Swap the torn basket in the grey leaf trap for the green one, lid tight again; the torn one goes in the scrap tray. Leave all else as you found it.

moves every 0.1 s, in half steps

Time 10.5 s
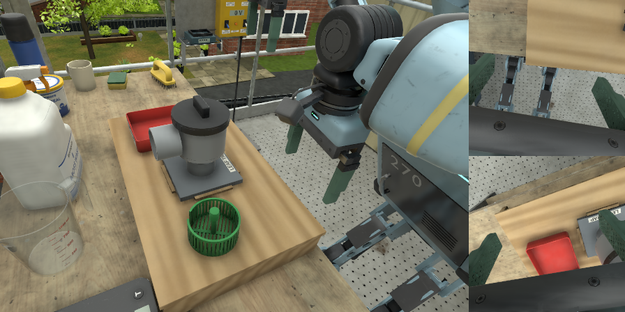C540 R519552420501600500534500406110e570519473 L537577333501600500466500594110e579534269

hold
B501500505
B504501518
B508503535
B511504550
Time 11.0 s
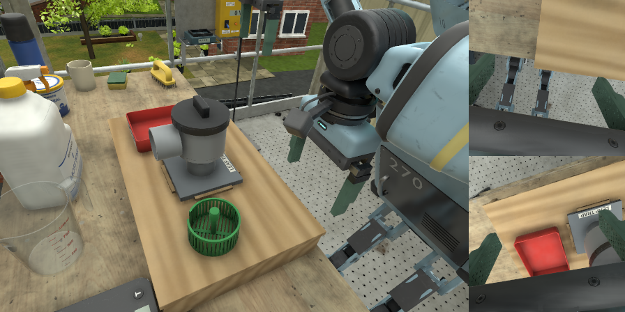C540 R514552410501600500540500409110e563519469 L538577325500600500459500591110e582534265

B513505561
B514505566
B514505566
B513504560
B511504549
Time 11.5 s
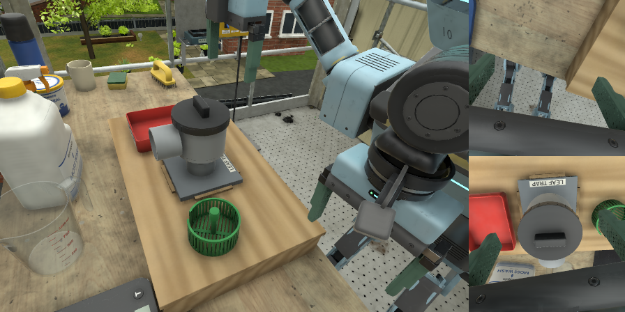C540 R501552377501600500559500419110e535519442 L543577298500600501441500580110e601534249

B507503535
B503501517
hold
hold
hold
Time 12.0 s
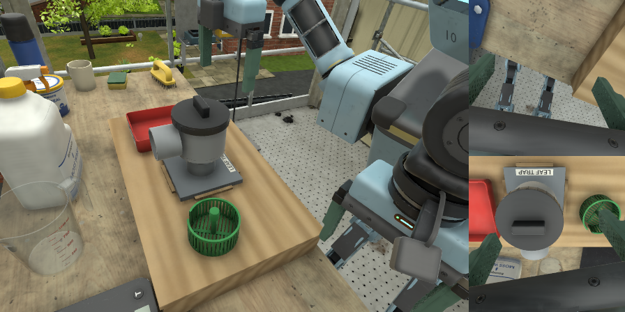C540 R500552367501600500564500423110e529519434 L546577292500600500436500577110e607534245

hold
hold
hold
hold
R479508506500514500462
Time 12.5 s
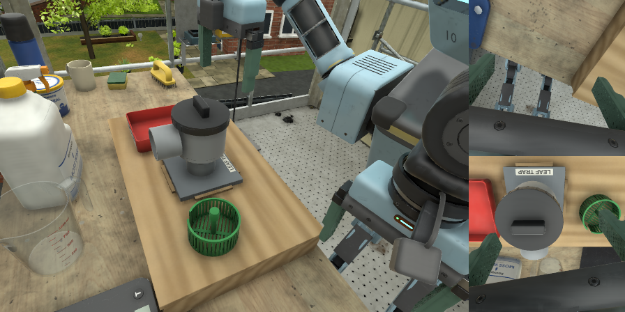C540 R499552367501600500563500423110e529519434 L546577291500600501436500576110e607534245

R457514513500526500500
R447518515500532500500
R448518515500530502500
R470512511500518502500
hold
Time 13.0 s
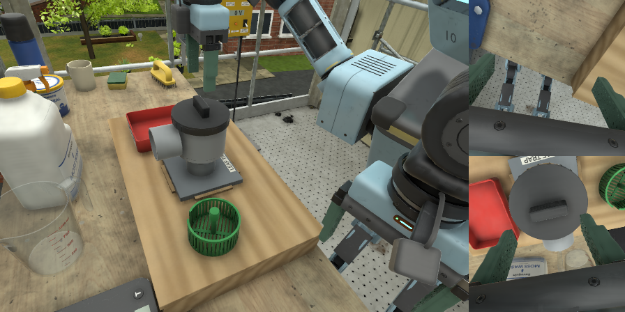C540 R488557370500600500544500410072e527521434 L546577291500600500436500576110e607534245

R500498500
hold
hold
hold
R500514498
R503532496
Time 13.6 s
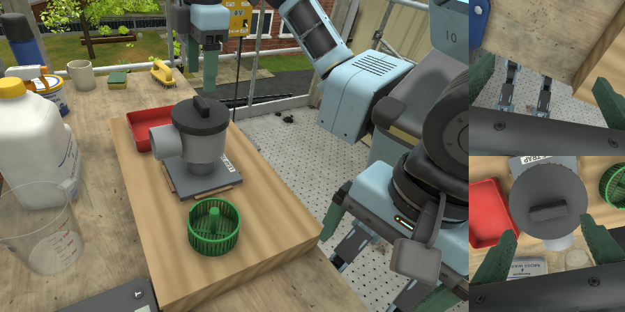C540 R488557370500600500544500410072e527521434 L546577291500600500436500576110e607534245

R502552498
R500562498
R500556500
R500536500
R500518500
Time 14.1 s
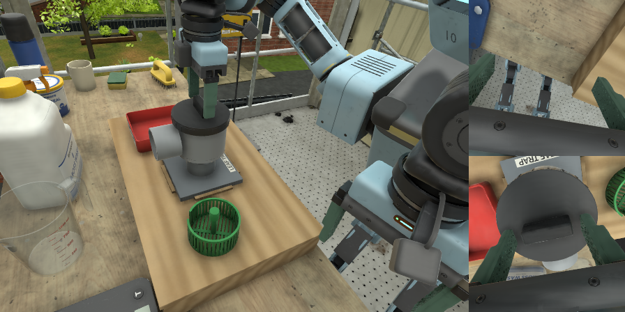C540 R489570370500600500544500410072e525526437 L546577291500600501436500576110e607534245

hold
hold
R500500500500500500467
hold
hold
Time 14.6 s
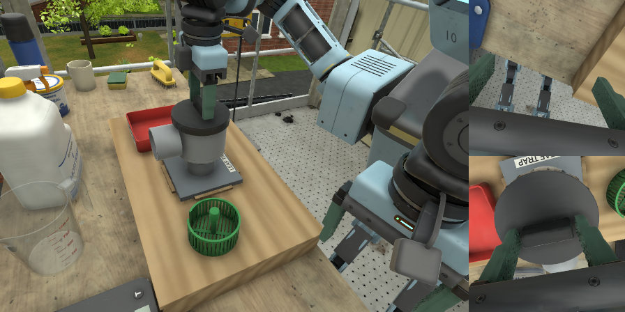C540 R489571370500600500544500410054e524526437 L546577291500600500436500576110e607534245

hold
R500498500500496500500
R500498500500474500500
R500498500500448500500
R500498500500418500500
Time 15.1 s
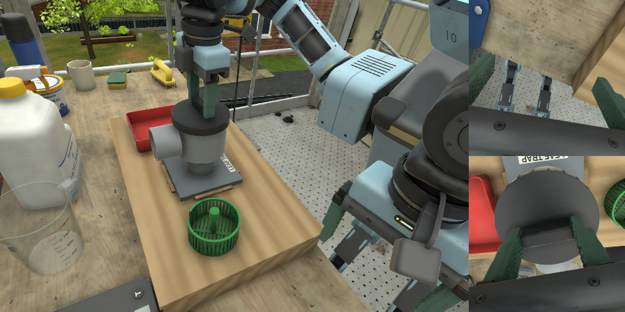C540 R489571370500600500560500420053e524528438 L546577291500600501436500576110e607534245

R500498500500396500500
R500498498502388500500
R500498498502388500500
R500498500502386500500
R502498500502388502500
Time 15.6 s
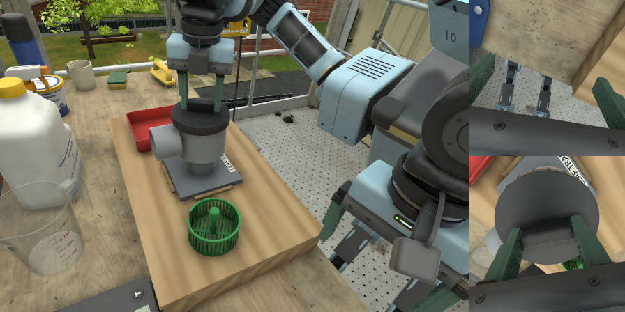C540 R489571370501600499600499508053e520533438 L546577291500600500436500576110e607534245

R502498500502388502500
R502498498502388502500
R500498498502388502500
R500498498502388502500
R502498498501386504500
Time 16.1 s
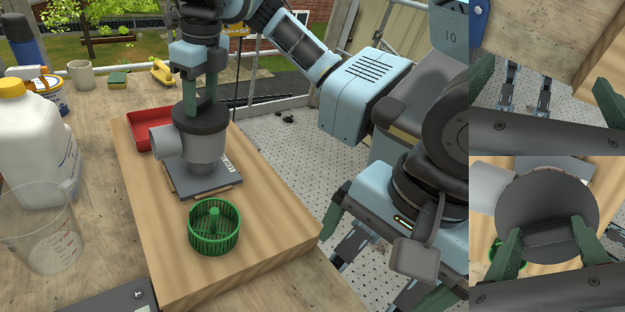C540 R489571370501600500544500590053e517537438 L546577291500600500436500576110e607534245

R502498498501388504500
R502498498501388504500
R502498498500386502500
R502498498500386502500
R502498498500392502500e492514499
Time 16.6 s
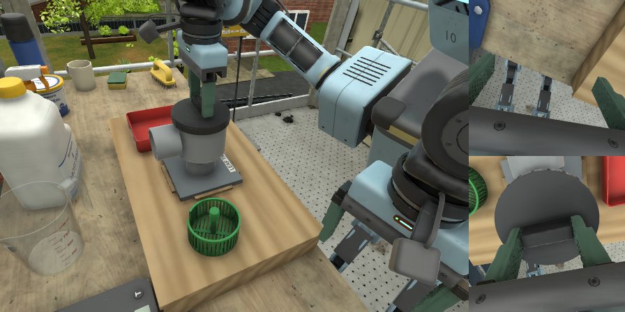C540 R489571370501600500444500583053e516539438 L546577291500600500436500576110e607534245

R502498498500408502500
R502498498500430502500
R502498498500462502500
hold
R502498498500498502500
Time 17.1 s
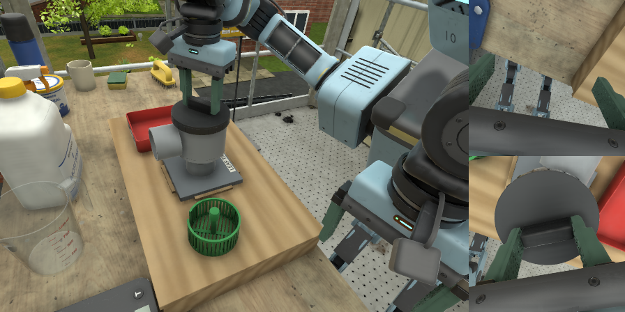C540 R489571370501600500410501544053e515541437 L546577291500600500436500576110e607534245

hold
hold
R502498498500502502514
hold
R500500500500500502500
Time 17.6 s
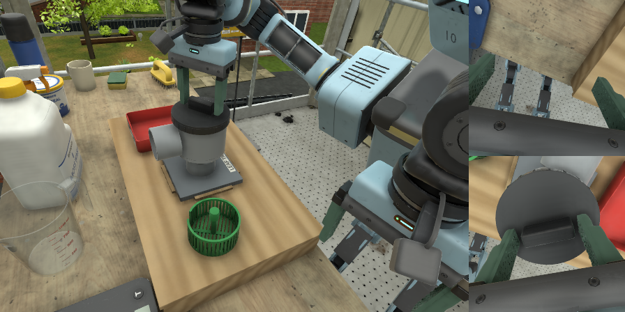C540 R489570370500600500410500544067e515541437 L546577291500600500436500576110e607534245

hold
R500502500500504500500
R500500500500526500500
R500500500500552500500
R500500500500580500500
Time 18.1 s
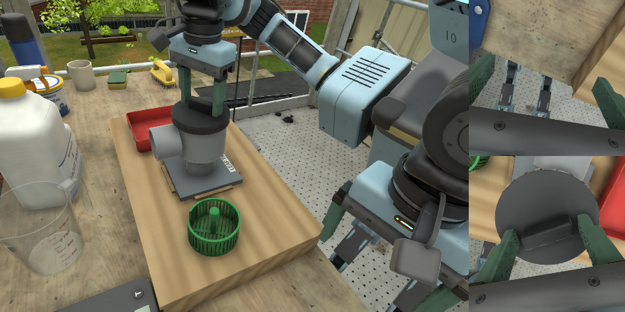C540 R489571370500600500420500560067e515541438 L546577291500600501436500576110e607534245

R500500500498600500500
R500500500498610500500
R500500500500612500500e504494501
R500500500500612500500
R500500500500614500500
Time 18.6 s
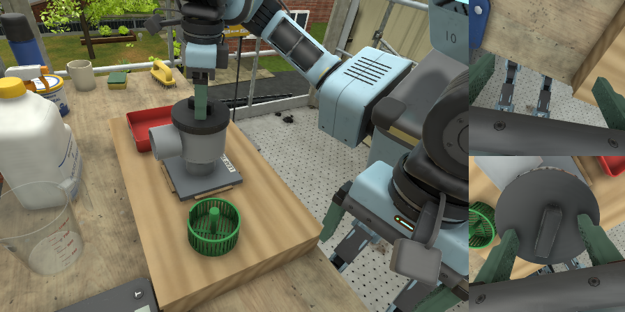C540 R489571370500600500506500600067e517538438 L546577291500600501436500576110e607534245

R500498500498612500500
R500500500498612500500
R500500500498612500500
R500500500500612500500
R500500500500612498500e506488499
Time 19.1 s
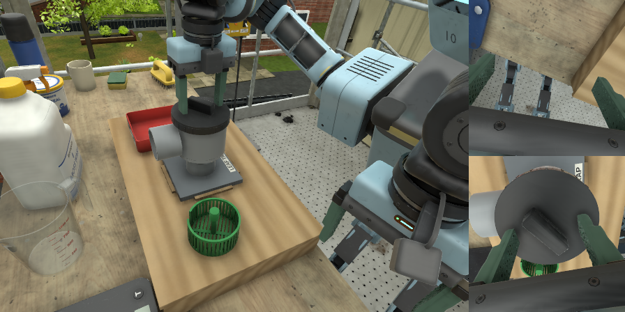C540 R489571370500600500589500545067e519534438 L546577291500600501436500576110e607534245

R500500500498612500500
R500500500498614500500
R500500500500614500500
R500500500500612500500
R500500500498612500500
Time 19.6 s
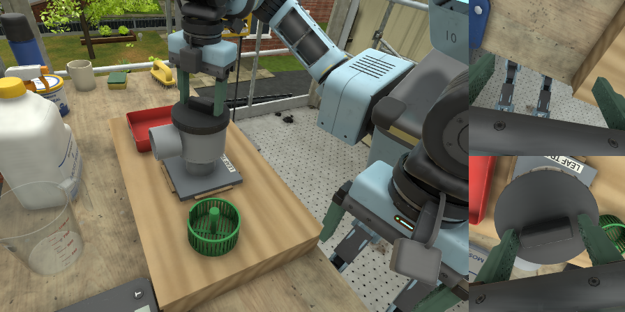C540 R489571370500600500584500445067e522529438 L546577291500600501436500576110e607534245

R500500500498612500500
R500500502498612500500
R500498500498612500500
R500500500498612500500
R500500500498612500500
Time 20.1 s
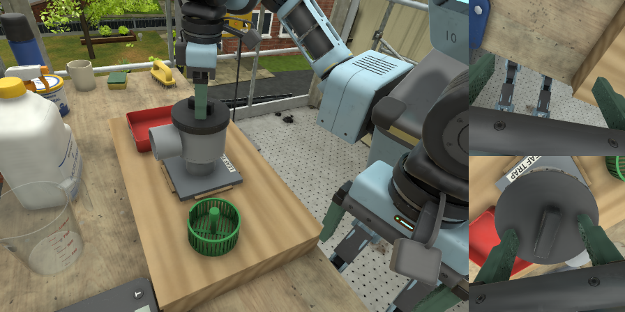C540 R489571370500600500495500400067e527522437 L546577291500600501436500576110e607534245

R500500500498612500500
R500500500500614500500
R500498500500612500500
R500498500498612500500
R500500500498612500500
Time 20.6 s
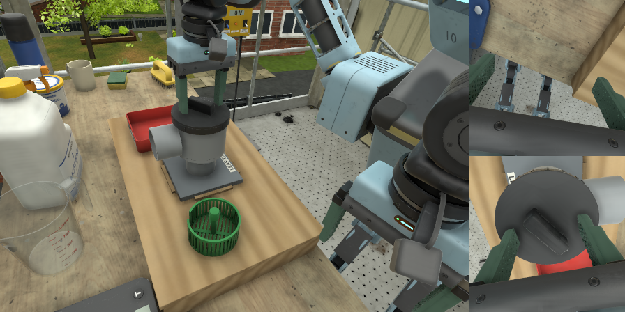C540 R489570370500600500416500445067e535512432 L546577291500600501436500576110e607534245

R500500500498608500500e517480487
R500500500498602500500
R500502500498588500500e505494495
R500500500500568500500e490510508
R500500500500542500500e486516512
